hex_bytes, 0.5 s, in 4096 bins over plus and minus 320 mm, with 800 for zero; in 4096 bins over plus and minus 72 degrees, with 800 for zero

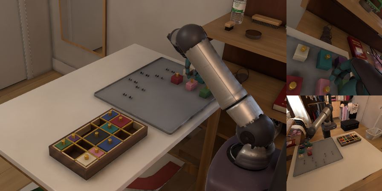R 277 804 1490, 1 100 0, 88 0 48, 27, tips 15 26 125, 24 67 125, 6 68 125, -10 40 66, -21 39 59. Base. Camera 880, 3 53 85, 100 -6 0

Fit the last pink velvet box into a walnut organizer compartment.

7FD7FD7FD800800800B8A800800800800800800800800800800800800800800800800800800
